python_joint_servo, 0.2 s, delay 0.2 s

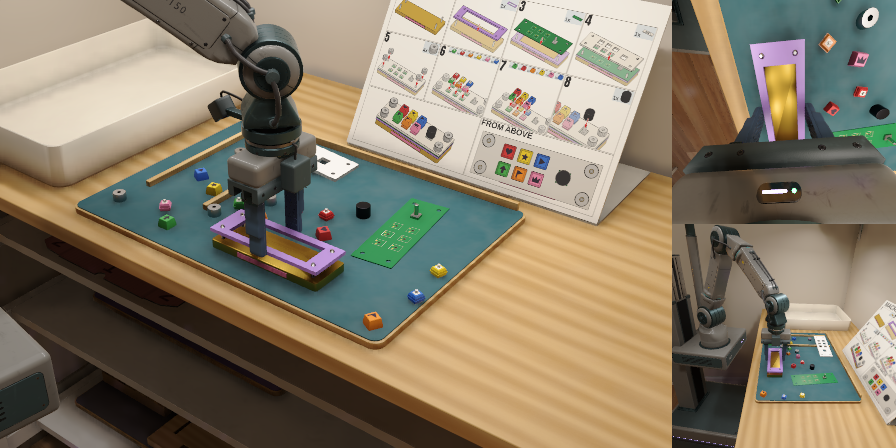R joints 21 17 -12 113 4 51 45, 439 -226 829, -1 0 -100, 98 18 -1, 57. Torso joints 344. Camera -167 -991 1428, 58 63 -52, 73 -68 0
arm.servo_j([0.363, 0.304, -0.204, 1.964, 0.072, 0.883, 0.789])
arm.gripper.move(0.057)
torso.move(0.344)

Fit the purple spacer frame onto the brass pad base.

arm.servo_j([0.364, 0.321, -0.202, 1.977, 0.077, 0.853, 0.785])
arm.gripper.move(0.053)
